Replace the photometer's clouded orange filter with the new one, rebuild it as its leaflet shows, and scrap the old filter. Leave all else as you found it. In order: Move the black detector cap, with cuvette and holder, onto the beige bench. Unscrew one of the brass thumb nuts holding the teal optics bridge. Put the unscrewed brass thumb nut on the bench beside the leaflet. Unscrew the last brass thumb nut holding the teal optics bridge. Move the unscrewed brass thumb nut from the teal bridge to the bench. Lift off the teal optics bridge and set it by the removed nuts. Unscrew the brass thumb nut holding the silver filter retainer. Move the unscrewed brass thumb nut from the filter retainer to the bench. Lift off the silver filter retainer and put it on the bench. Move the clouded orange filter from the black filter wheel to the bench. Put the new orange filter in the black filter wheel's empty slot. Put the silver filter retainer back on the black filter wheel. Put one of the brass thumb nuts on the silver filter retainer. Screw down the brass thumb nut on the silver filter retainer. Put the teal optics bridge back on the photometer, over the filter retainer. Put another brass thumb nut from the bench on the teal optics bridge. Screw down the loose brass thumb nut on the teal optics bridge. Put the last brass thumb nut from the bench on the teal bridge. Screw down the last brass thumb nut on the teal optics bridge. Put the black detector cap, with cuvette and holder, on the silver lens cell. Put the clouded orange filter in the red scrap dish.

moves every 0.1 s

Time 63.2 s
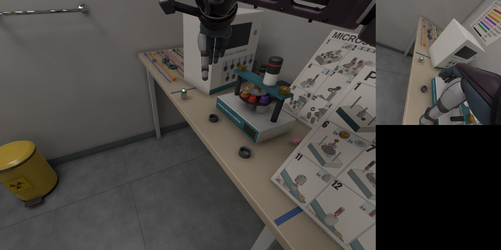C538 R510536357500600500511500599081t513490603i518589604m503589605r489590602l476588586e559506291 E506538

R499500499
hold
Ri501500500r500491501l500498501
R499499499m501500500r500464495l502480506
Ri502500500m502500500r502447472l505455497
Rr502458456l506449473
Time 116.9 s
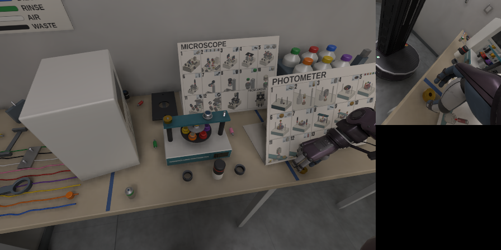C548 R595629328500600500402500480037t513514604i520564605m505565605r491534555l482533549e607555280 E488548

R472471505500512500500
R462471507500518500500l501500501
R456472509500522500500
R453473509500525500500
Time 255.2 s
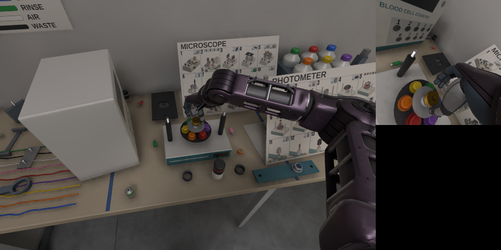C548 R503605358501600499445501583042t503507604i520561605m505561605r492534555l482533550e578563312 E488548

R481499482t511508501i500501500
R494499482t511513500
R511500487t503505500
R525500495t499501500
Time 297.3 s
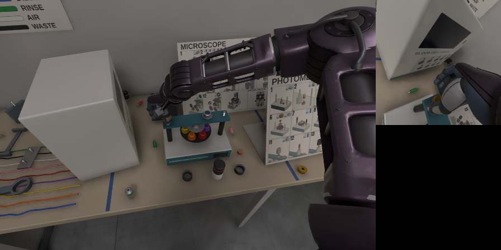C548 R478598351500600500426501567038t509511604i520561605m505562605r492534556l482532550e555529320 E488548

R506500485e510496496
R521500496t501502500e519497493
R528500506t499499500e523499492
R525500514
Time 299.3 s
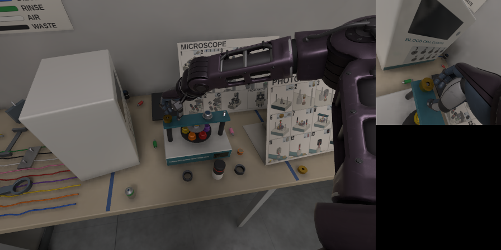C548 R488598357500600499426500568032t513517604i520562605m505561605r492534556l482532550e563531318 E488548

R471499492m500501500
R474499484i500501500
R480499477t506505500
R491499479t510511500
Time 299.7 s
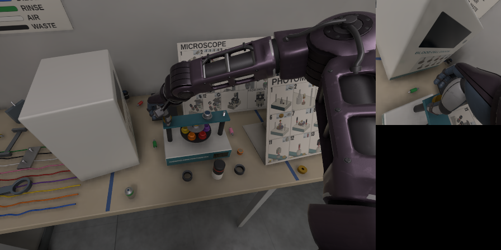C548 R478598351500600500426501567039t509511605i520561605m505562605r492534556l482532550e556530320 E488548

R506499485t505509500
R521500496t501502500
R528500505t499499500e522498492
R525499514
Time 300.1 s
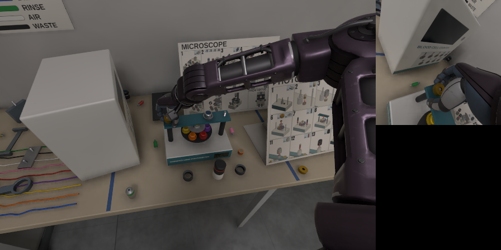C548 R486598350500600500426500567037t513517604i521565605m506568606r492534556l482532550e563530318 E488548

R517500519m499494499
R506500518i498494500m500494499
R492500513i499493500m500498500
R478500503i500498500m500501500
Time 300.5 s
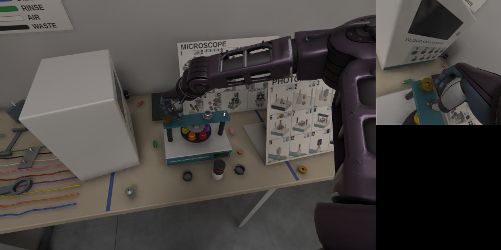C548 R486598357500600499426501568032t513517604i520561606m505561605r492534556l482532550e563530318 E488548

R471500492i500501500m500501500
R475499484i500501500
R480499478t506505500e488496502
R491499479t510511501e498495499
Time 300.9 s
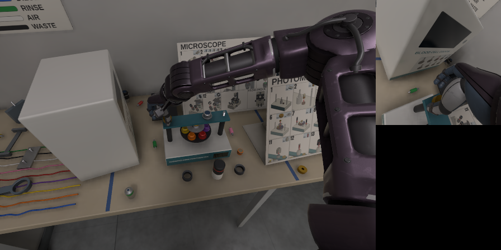C548 R477598350500600500426500567036t511513604i520562605m505562605r492534556l482532550e556530320 E488548

R506500485t505509500
R521500495t501502500
R526500504t499499500
R512499509
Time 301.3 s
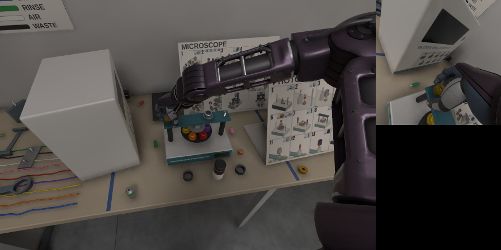C548 R485598349500600500426500567036t513517605i520563606m506568606r492534556l482532550e563529318 E488548

R498500510
R494500506m499494499
Rm500498500
hold
Rm500501500
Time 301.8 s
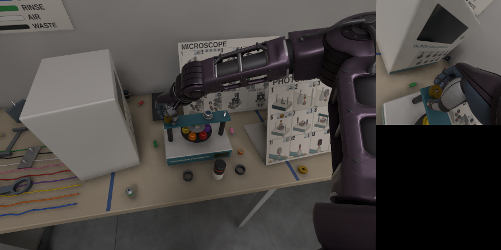C548 R484598352500600500426500568032t513517605i520562606m505561605r492534556l482532550e561530318 E488548

R500499498
R504499494
R509499492
R513499502
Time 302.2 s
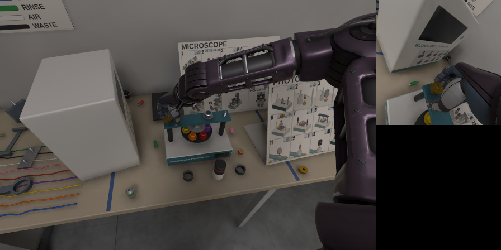C548 R487598350500600500426500567037t513517605i521566606m505566606r492534556l482532550e564530317 E488548

R514500514e506499497
R505500517i499493499m500496500e496499501
R492500513i499493499m500499500e487500505
R478499503i500499500e481500507
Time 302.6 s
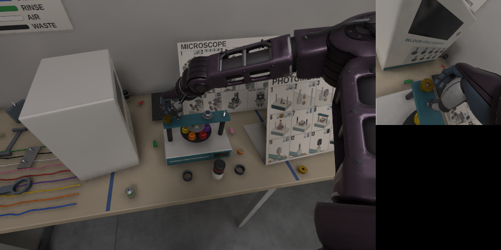C548 R487598356500600500426500567032t513517605i520561605m505562605r492534556l482532550e562529318 E488548

R471499492e478497506
R475500484
R480499478t507506500i500501500
R492499479t510512500
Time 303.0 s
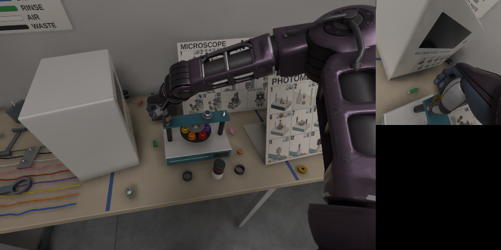C548 R477598350501600500426501567035t512514605i520562605m505562605r492534556l482532550e555528320 E488548

R507500485
R521500495t500502500
R528500505t499499500
R524499514
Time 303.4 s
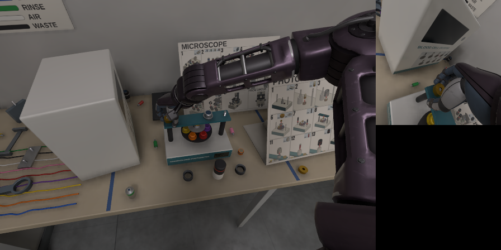C548 R486598350500600500426500567036t513517604i521565606m506568606r492534556l482532550e563529318 E488548

R518500520m499494499
R506500519i498494499m500494499
R492500513i498493499m500498500e485498505
R478499503i500498500m501500500
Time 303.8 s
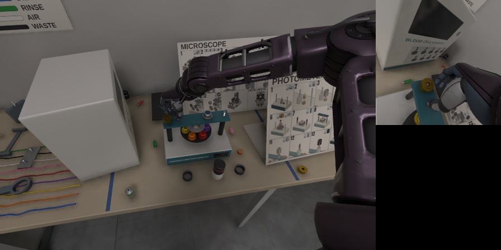C548 R486598357500600499426501568031t513517604i519561605m505561605r492534556l482532550e562529318 E488548

R471499492i500501500m500501500
R474499484
R480499478
R491499479t510512500
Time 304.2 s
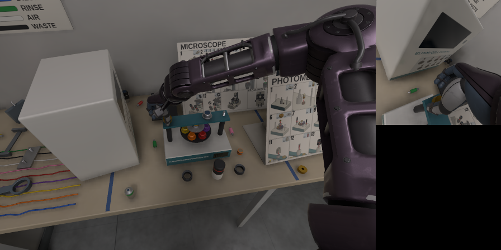C548 R477598350501600500426500567036t511513604i520562605m505562605r492534556l482532550e555528320 E488548

R506500485t505509500
R521500495t501502500
R528500505t499499500e523498492
R524499514
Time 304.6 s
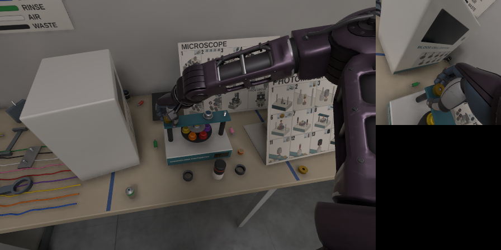C548 R485598349500600500426500567034t514518604i520562605m506567606r492534556l482532550e562528318 E488548

R518500519m499494499
R506500518i499494500
R492500513i499493500
R478500503i500498500
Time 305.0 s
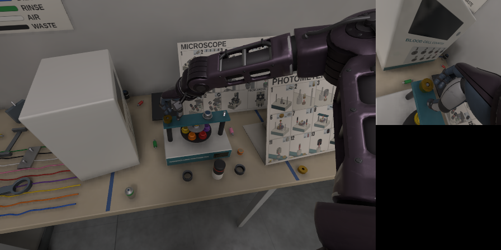C548 R486598357500600499426501568032t513517604i520561605m505561605r492534556l482532550e562529318 E488548

R471500493m500501500
R474499484i500501500e481495504
R480498478
R491498479t510512501
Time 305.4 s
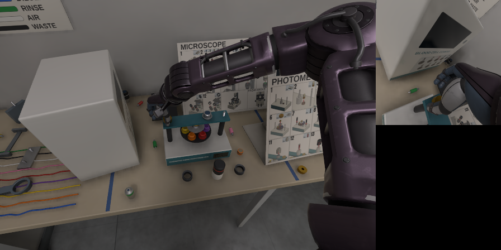C548 R478598351500600500426501567039t510511604i520561605m505562605r492534556l482532550e554527320 E488548

R506500485
R522500495t501502500
R529499505t499499500
R524499514
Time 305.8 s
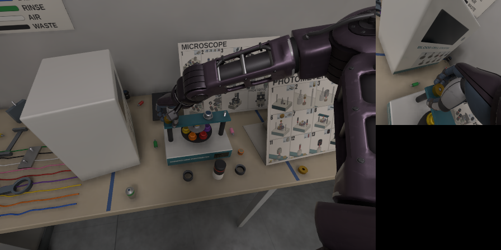C548 R486598350500600500426500567037t513517605i521565606m506568606r492534556l482532550e562528317 E488548

R517501520m499494499e513509498
R506501519m500494499e502510502
R493500513i499494500m500498500
R478499502i500498500
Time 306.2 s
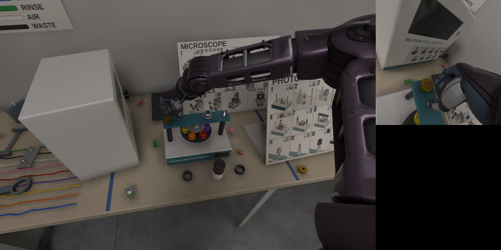C548 R487598356500600500426500568032t513517605i520562605m505561605r492534556l482532550e563530318 E488548

R470499492i501500500m500501500
R474499484i500501500
R480499478
R491499479t511512500
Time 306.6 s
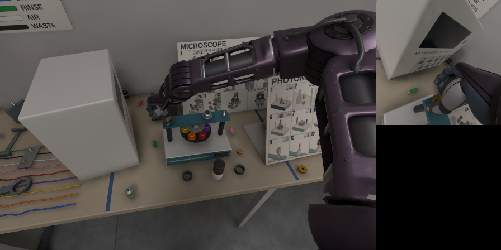C548 R477598350501600500426501567036t511513605i520562606m505562605r492534556l482532550e556530320 E488548

R506500485
R521500495t501502500e520497493
R526499505t499499500
R512499509
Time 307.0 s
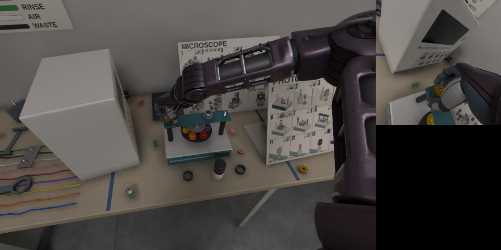C548 R484598349500600500426500567034t514518604i520562606m506566606r492534556l482532550e563529318 E488548

R498500510t499499500m499495499
R494500506m499494499
Rm500498500
hold
Rm500501500
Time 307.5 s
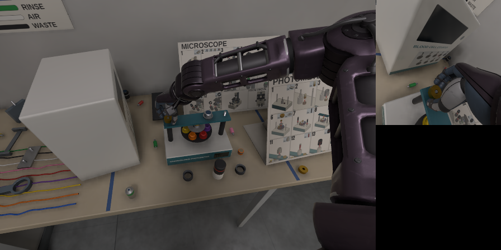C548 R484598352500600500426500568032t513517604i520562606m505561605r492534556l482532550e561529318 E488548

R500500498
R504500494
R509500493
R513500502
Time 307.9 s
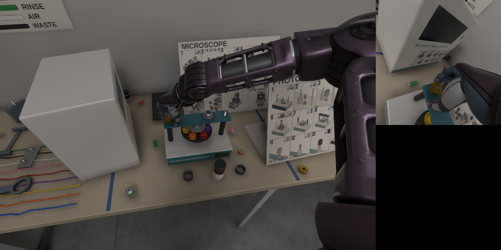C548 R486598350500600500426500567037t513517605i520566606m505566606r492534556l482532550e564529317 E488548

R514501513
R506500517i499494499m500496500
R493500514i499493499m500499500
R478500503i500498500e479497507
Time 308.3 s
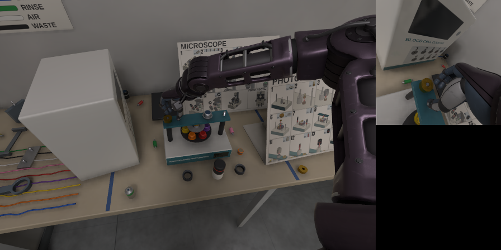C548 R486598357500600499426501568032t513517604i520561605m505562605r492534556l482532550e563530318 E488548

R471499492i500501500e477494506
R474499484i500501500
R480499478
R492498479t510512500
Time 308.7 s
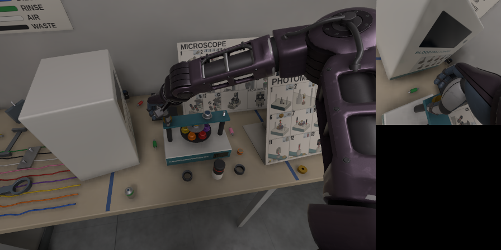C548 R478598351500600500426501567039t509510605i520562605m505562605r492534556l482532550e555529320 E488548

R506499485
R521500495t501502500
R528500505t499499500
R524499514
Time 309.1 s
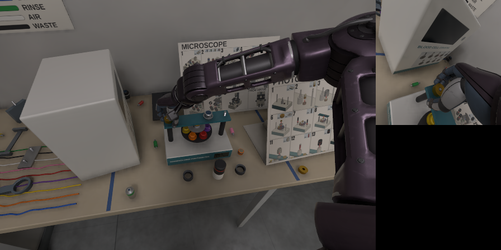C548 R486598350500600500426500567037t513517604i521565606m506568606r492534556l482532550e563529318 E488548

R518500520
R506500518m500495499e496499501
R492500513i499494500m500499500e487497504
R477499503i500499500
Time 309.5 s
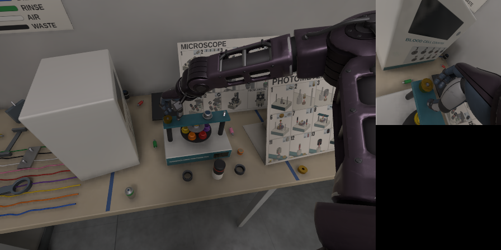C548 R486598357500600500426500568032t513517604i520561605m505562605r492534556l482532550e562529318 E488548

R471500492
R475500484
R480499478
R491499479t511511501
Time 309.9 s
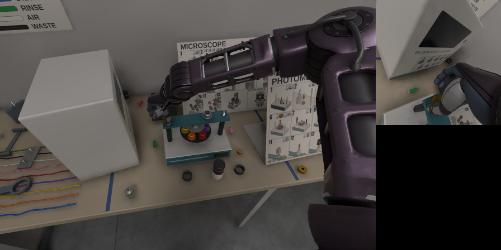C548 R477598350500600500426501567036t511513604i520562605m505562605r492534556l482532550e555529320 E488548

R506499485t506509500
R521499495t501503500e520497493
R528500505t499500500e522498492
R524500514
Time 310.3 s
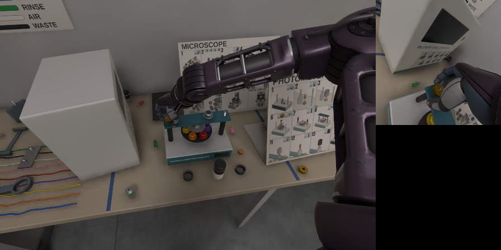C548 R486598350500600500426500567036t514518605i521565606m506568606r492534556l482532550e562528318 E488548

R518500519t499499500
R506500518m500494499
R492500513i498494500m500499500
R478500503i500498500
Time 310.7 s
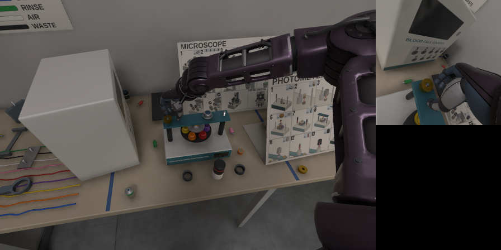C548 R486598357500600499426501568032t513517604i520561606m505561605r492534556l482532550e562529318 E488548

R471499493
R474499484i500501500e481495504
R480499478i500501500
R491498477t513509501
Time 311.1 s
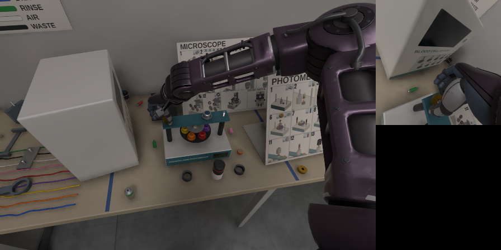C548 R477598350500600500426500567037t509512605i520562605m505562605r492534556l482532550e555528319 E488548

R504499483t512512500
R520500495t503504500
R528500506t499500500
R525499515
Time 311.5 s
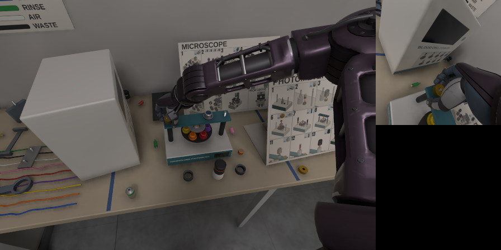C548 R485598349500600500426500567034t514518605i520562605m506567606r492534556l482532550e562528318 E488548

R518500520
R506501519t499499500i498495499m499494498e502509502
R492500513i498494499m500498499
R478499503i500498500
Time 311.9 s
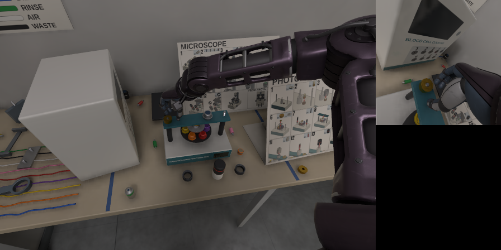C548 R486598357500600499426501568032t513517605i520561605m505561605r492534556l482532550e563530318 E488548

R471499492m500501500
R475499484i500501500
R480499477t507505500
R490499476t515508501
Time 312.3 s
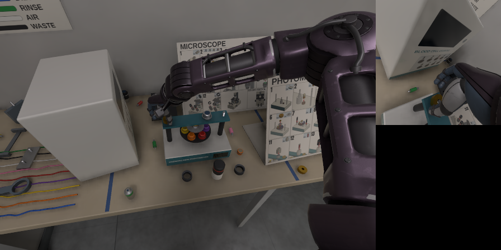C548 R477598350500600500426500567038t509512604i520562605m505562605r492534556l482532550e556530320 E488548

R504499483t513512500
R520500496t503503500
R526500506t499500500e522497492
R513499509t497498500
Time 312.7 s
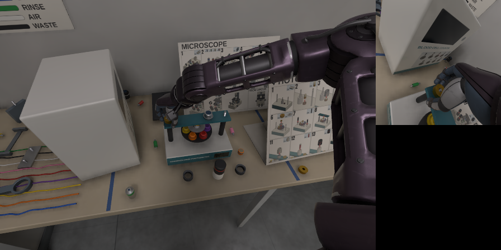C548 R485598350500600500426500567035t514518604i520563605m506567606r492534556l482532550e563530318 E488548

R498500510m499495499
R494500506m499494499
Rm500498500
hold
hold
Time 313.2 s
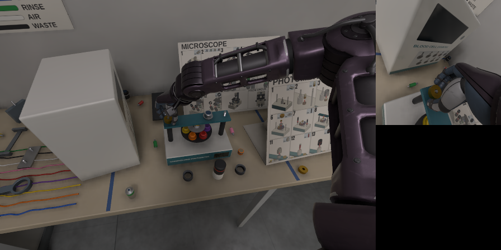C548 R484598352500600500426500568033t513517604i520562605m505561605r492534556l482532550e561530318 E488548

R499500499500499500500t500499500m500501500
R499500499500496500500
R499500499500487500500m500501500
R499499499500477499500
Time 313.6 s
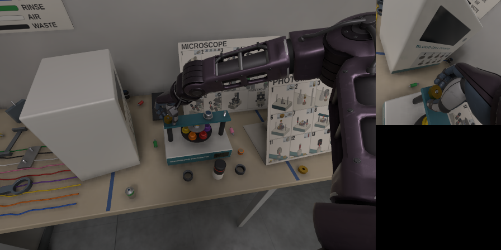C548 R484598352500600500420501561034t513516604i520562605m505562605r492534556l482532550e562530318 E488548

R499499499500470499500e508518502
R499499499500467500500e511535504
R500500499500463501500
R500500499500458501500
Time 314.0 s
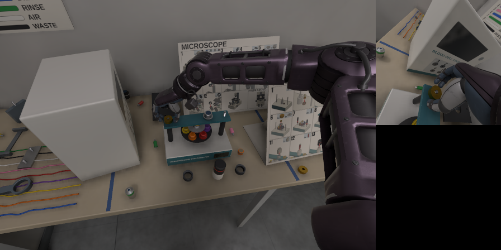C548 R484598352501600500401501517034t513516604i520562605m505562605r492534556l482532550e564542320 E488548

R499500498501465501500
R499500498501482501500
hold
hold
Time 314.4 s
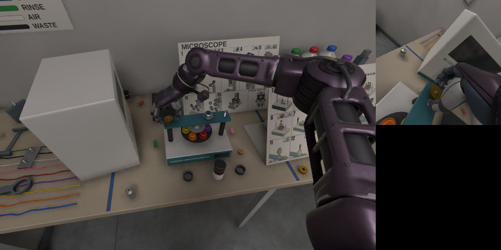C548 R484598351500600500401500485034t513516604i520562605m505562605r492534556l482532550e562548321 E488548

hold
hold
R499500500500500499500t500505500i500496500m500496500
R499501500
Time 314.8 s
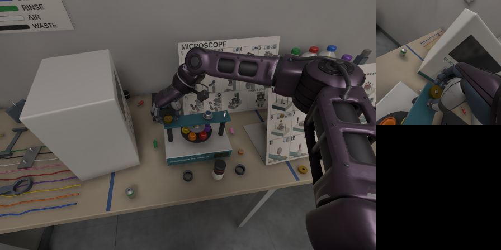C548 R484599352500600500401500485030t513518604i520560605m505560605r492534556l482532550e561548321 E488548

Ri500496500m500496500
R499500499500502500500t500504500i500496500m500496500
R499499499500512500500t500499500i500496500m500496500
R499499499500522500500i500496500m500496500
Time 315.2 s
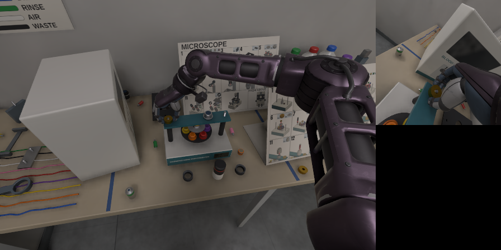C548 R484599352501600500400501497024t512519604i520556605m505556605r492534556l482532550e562547321 E488548

R499500499501526500500t500503500i500499500m500499500
R500500499500527500500t501513497i499496499m500496498r500500498l500501498
R500499499500527500500t502520495i499493498m500492497l500500498
R499499499500527500500t503520494i499490497m499490496r500500497l501500498e498478497
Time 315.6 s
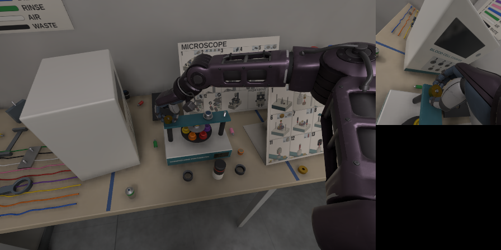C548 R484599352501600500405501531021t511522604i520556605m505556605r492534554l482533549e565540319 E488548

R499499499500527500500t504520494i498489497m499488496l501500498
R499499500500527500500r500500498
R499499500500528500500t507520494i498490497r500500498l500500498
R500499500500527500500t508520494r500500498l500500498
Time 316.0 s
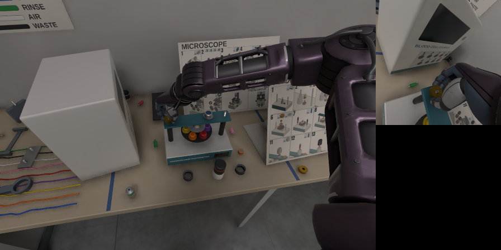C548 R484599352501600500425501566020t509522604i520554605m505556605r492534552l483533547e563534319 E488548

R500499500500521500500
R500499500500514500500t510520494r500500498l500500498
R500499500500510500500
R500500499500499500500
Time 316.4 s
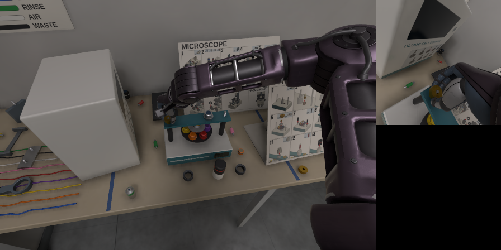C548 R484599352500600500442500581019t507523604i521553605m505556605r492534549l482533544e561534320 E488548

Rt512521493m500488495r499501498l500501499
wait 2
Rt512521493r500501499l500501499
Rt510517495i498492497m499490496l500501500
Rt504506499i499497499m500496499
Rt500499500i500501500m500501500r500499500l500499501
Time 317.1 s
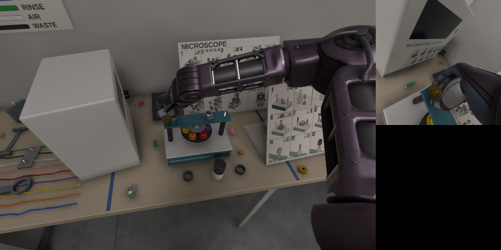C548 R484599352500600500438500579021t508522604i521554605m506556606r492535547l482535543e562534320 E488548

R499499499t500497500i500503500m500503500l500499500
Rt500495500i500505500m500504500
Rt503492500i500509500m500508500r500500503l501499503
Rt503494500i499508500m500506500r500499503
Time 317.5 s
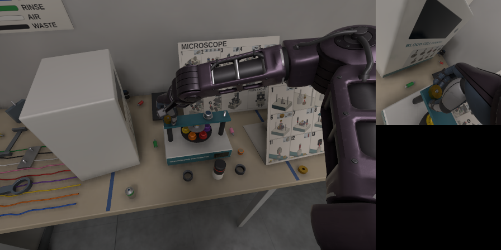C548 R484599352500600499439501579031t509517604i522560605m506562606r492534548l482533544e561534320 E488548

Rt503497500i499504500m500503499r500500505
Rt502500500r500500504l500500504
Rr500500503l500500503
Ri499500500
Rr500500502l500500501
